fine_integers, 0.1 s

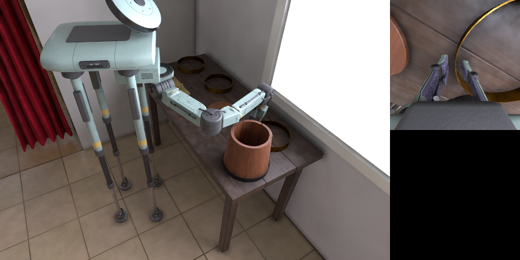R 727 -66 44, -9 6 -99, 79 -60 -11, 30. Base. Camera 293 -1200 1103, 7 72 -69, 100 -8 1
72652,-6634,4355,-27246,-13599,747,3004,0,0,0

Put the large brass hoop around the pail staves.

72655,-6656,3623,-27249,-13607,749,3004,1,0,0
